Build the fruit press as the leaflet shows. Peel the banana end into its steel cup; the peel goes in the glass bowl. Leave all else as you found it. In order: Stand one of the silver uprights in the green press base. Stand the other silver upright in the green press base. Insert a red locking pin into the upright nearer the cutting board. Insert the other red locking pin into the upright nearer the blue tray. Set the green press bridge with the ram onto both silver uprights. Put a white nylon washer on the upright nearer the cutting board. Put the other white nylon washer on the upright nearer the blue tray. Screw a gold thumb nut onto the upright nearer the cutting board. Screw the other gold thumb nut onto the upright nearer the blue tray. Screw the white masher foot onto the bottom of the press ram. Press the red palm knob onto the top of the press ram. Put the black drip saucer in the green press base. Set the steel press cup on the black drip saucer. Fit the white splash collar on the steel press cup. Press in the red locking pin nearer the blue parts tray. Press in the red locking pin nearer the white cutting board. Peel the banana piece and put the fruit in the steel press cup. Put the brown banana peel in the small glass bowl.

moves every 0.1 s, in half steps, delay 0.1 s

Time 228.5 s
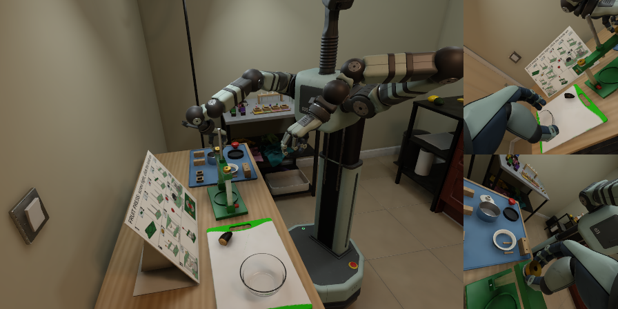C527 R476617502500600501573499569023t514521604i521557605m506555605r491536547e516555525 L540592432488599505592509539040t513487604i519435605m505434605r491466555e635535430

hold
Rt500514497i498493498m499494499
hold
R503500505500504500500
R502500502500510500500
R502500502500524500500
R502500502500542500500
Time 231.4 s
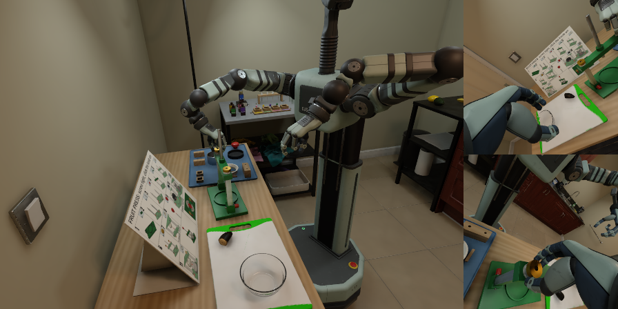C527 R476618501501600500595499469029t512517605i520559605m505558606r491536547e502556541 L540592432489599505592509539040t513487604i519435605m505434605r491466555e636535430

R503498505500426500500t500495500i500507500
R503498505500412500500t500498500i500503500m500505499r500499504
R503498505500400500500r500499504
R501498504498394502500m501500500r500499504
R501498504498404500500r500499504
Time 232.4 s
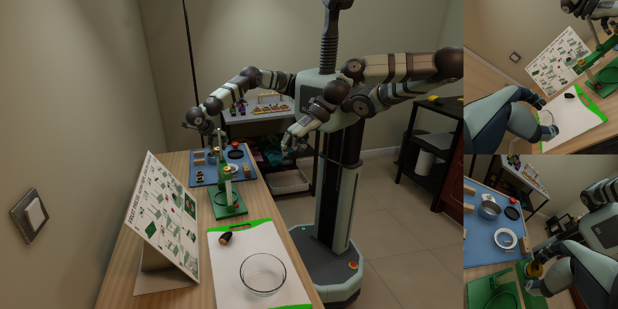C527 R476618501500600500572500569041t512513605i520566605m506566605r492534556e514552527 L540592432489599505592509539040t513487604i519435605m505434605r491466555e635535430

hold
R504498503
R504498503
hold
hold
Rt500502500i500498500m500498500
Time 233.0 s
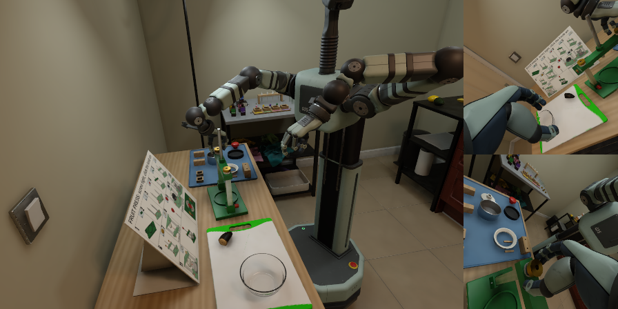C527 R476618501500600500572500569040t512513605i520565605m506566605r492534556e514552527 L540592432488599505592509539040t513487604i519435605m505434605r491466555e635535430

R501498504500502500500t500505500i500495500m500495500
Rt500505500i500495500
R501498504500504500500t500505500i500495500m500495500
R501498504498508500500t500505500i500495500m500495500
R502498502498518500500t500504500i500495500m500495500
R502500502500550502500t500505500i500499500m500495500
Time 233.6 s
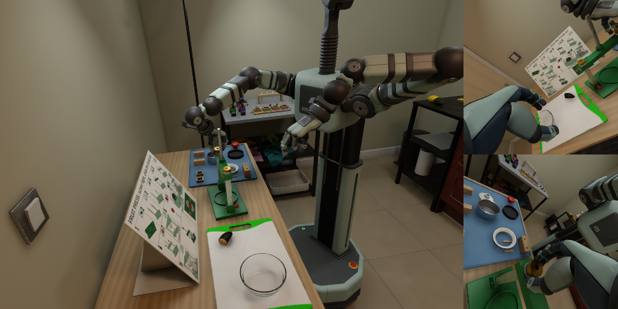C527 R476618501500600500577500564026t513520605i521559606m506558605r492534556e513553528 L540592432488599505592509539040t513487604i519435605m505434605r491466555e635535430

R502500502500584502500t500500499m500495500
R501500504500604500500m500497500
R501500504500604500500t501506499i499495499m500498499r500500499
R501500504500584500500t502512498i499492498m499497498r500500498
R503498505500560500500t502516497i499491498m499495498r500500497
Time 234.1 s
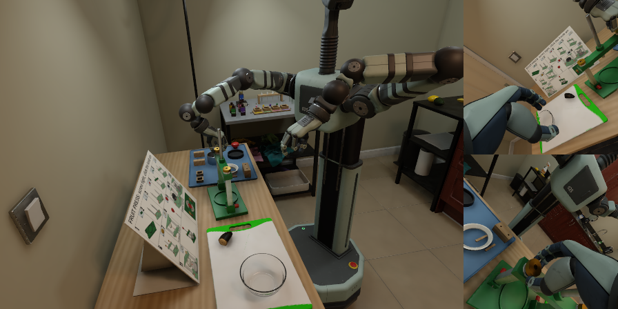C527 R476618500500600500599500489021t511522604i520558605m505554605r492534555e504555537 L539592432489599505592509539040t513487604i519435605m505434605r491466555e635535430

R503500505500548500500t503510498i499494499m500498499
R504500503500544500500t503508498i499493498r500500498e481518519
R502498502500536500500r500500498e482512524
Rr500500498
R501498504500506500500
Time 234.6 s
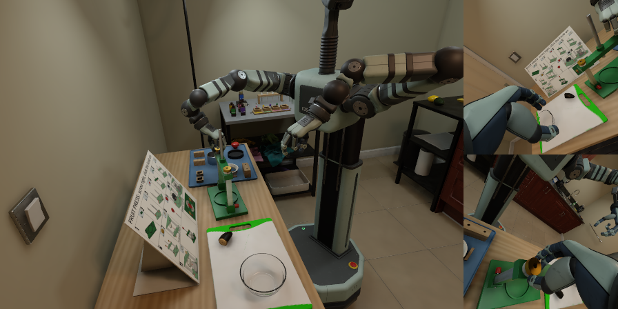C527 R475618500500600500590500457020t511523604i521558605m505552604r492534552e500557543 L540592432488599505592509539040t513487604i519435605m505434605r491466555e636535430

Rt504508498r500500498
hold
hold
Rr500501498
hold
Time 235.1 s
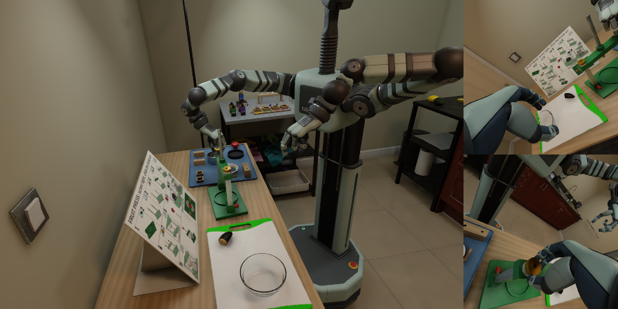C527 R475618500500600500590500456020t512523604i521558605m505552604r492534548e500557543 L540592432489599505592509539040t513487604i519435605m505434605r491466555e636535430

hold
hold
R505498505r500501499
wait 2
Rt503507499i498494499
R505498505500498500500t501503500i499498500
Rt500499500i501500500m500501500
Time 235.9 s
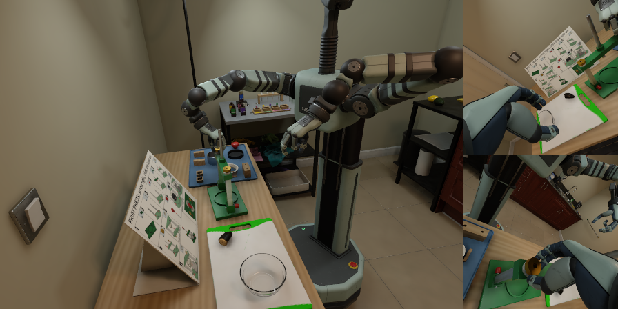C527 R475618500500600500590500456020t512522604i520558605m505552604r492536547e500557543 L540592432488599505592509539040t513487604i519435605m505434605r491466555e636535430

R505498505500496500500i501501500
R505498505500492500500t500499500m500502500
R505500505500484500500i500501500
R506500503498464500500t500498500i500503500m500503500
R505500505498444500500t501494500i499506500m500508501r500499502
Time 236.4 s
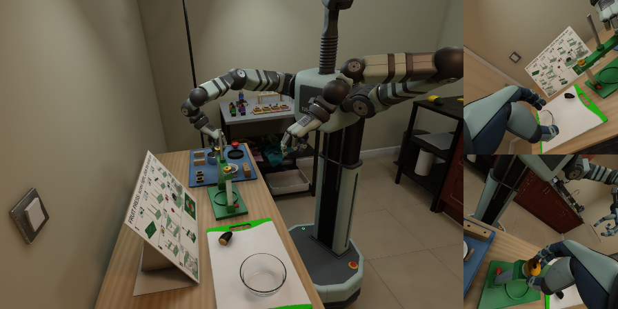C527 R476618501500600500595500470025t511520604i521560606m505554604r492536547e501555541 L540592432488599505592509539040t513487604i519435605m505434605r491466555e636535430

R503498505500430500500t501492500i499506500m500510501r500499504
R503498505500416500500t501494500m500509501r500499504
R501496504500402500500t501497500i499501500r500499505
R501498504498396500500r500499505
R501500504498402500500
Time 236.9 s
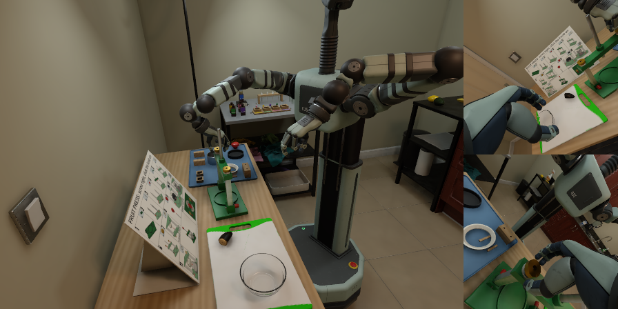C527 R476617501500600500589500545040t512513604i520566606m505565605r492534553e511553530 L540592432488599505592509539040t513487604i519435605m505434605r491466555e636535430

R501498504498436500500
R501498504500474500500
hold
hold
hold
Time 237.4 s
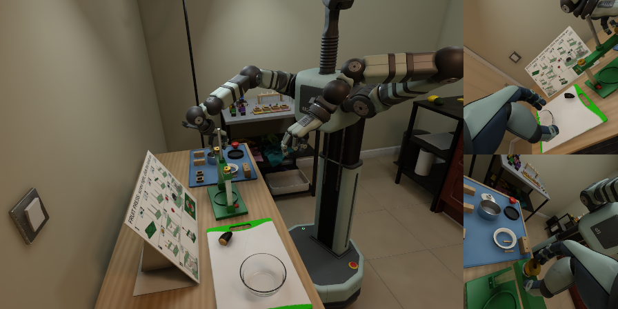C527 R476617501500600500572500569040t512513604i520565606m505565605r492534555e515552527 L540592432488599505592509539040t513487604i519435605m505434605r491466555e635535430

hold
hold
hold
R499500504
R499500504
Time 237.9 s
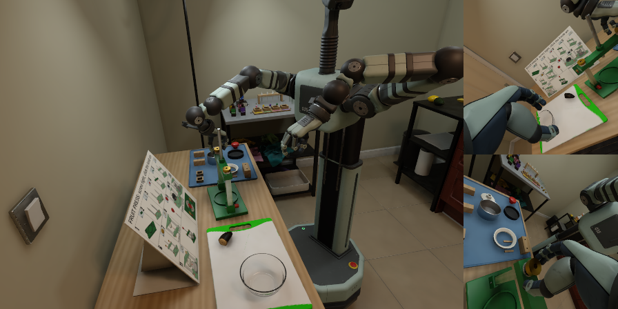C527 R476617501500600500572500569040t512513604i520565606m505565605r492534555e515552527 L540592432488599505592509539040t513487604i519435605m505434605r491466555e635535430

hold
hold
R503466505
R501432504498498500500
R499412504490490500500
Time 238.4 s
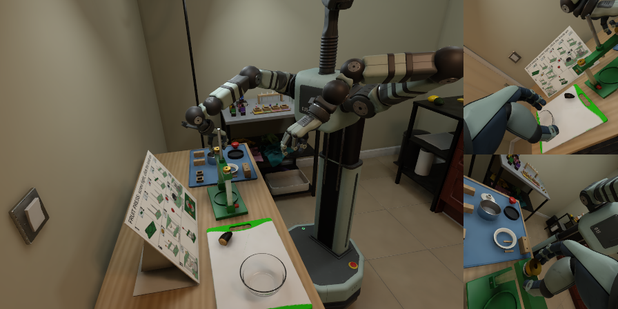C527 R476613501500600500572500569040t513513604i520565606m505565605r492534555e516549528 L540592432489599505592509539040t513487604i519435605m505434605r491466555e635535430

R495420503480478499500
R486458502462458494500
R476502500449440492500
R472528500440430493500
R474532500440426497500
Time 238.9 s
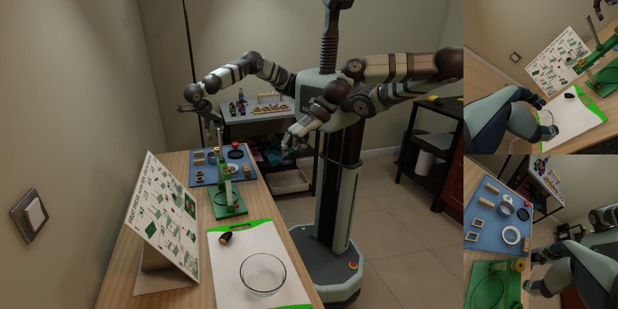C527 R472604499512594467540526588040t513512604i520565606m505565605r492534555e515536537 L540592432488599505592509539040t513487604i519435605m505434605r491466555e635535430

R484526500447422502500
R494516499454420509500
R502508498459418516500
R504506499461416518500
R504504501466416521500
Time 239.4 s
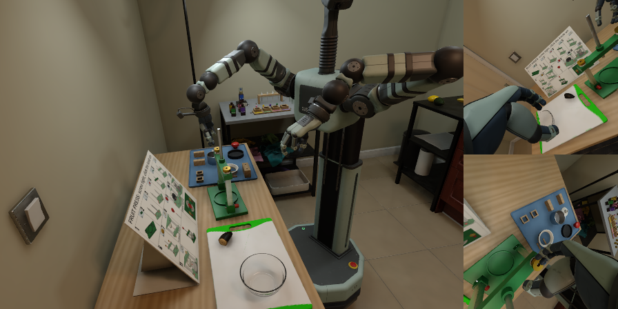C527 R470607497535579450479559578040t513512604i520565606m505565605r492534555e516527546 L540592432488599505592509539040t513487604i519435605m505434605r491466555e636535430

R504500501472414526500e532480491
R508494503477414531500
R514488504482414536500
R516484504486416538500
R516482504490416541500
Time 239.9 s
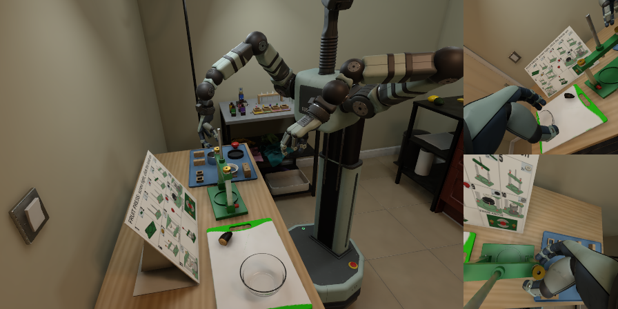C527 R473607498548581467421557524040t513512604i520565606m505565605r492534555e528520543 L540592432489599505592509539040t513487604i519435605m505434605r491466555e635535430

R513478506495418544500e544474501
R511474508499420548500e537466520
R511472510502422553500e531464535
R512470512506424555500e531468535
R513472510507432550500e523474536
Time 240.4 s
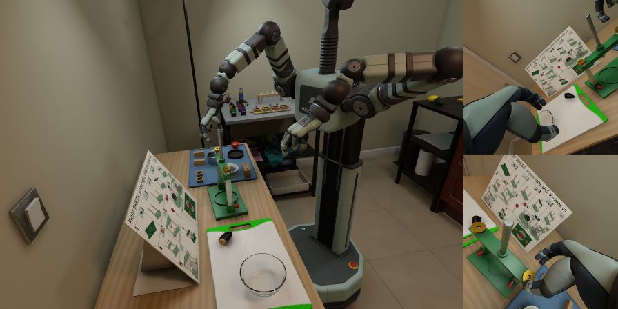C527 R475601499523597493411518459040t513512604i520565606m505565605r492534555e538511548 L540592432489599505592509539040t513487604i519435605m505434605r491466555e635535430

R511482508504436541500e510482528
R505514507502428525500
R501544504500416510500
R497558504500410500500
R495554503498408500500
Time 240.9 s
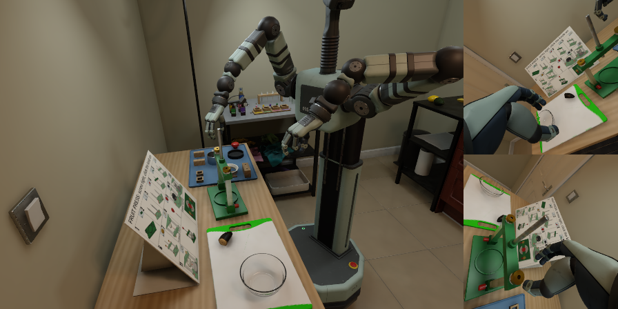C527 R476605501500600500461500408040t513512604i520565606m505565605r492534555e528513555 L540592432488599505592509539040t513487604i519435605m505434605r491466555e635535430

R499546504500406500500
R504538503500406500500
R506532503500408500500
R504526503500408500500
R502518500500408500500
